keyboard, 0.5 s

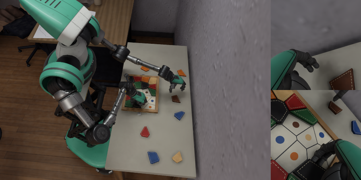R 12 1164 784, -18 98 -3, 98 18 13, 44, tips 14 17 124, 23 76 125, 6 76 125, -10 42 57, -22 41 52. L 275 1136 870, 0 100 -1, -96 0 -29, 64, tips 15 -8 125, 24 -87 126, 6 -86 125, -10 -40 66, -21 -40 59. Base. Camera 1196, 0 79 61, 100 0 0

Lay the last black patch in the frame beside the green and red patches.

R> x15 L> a2 f23 s29 x5 thumb 0 -3 0 index 0 1 0 middle 0 2 0 ring 0 0 -1
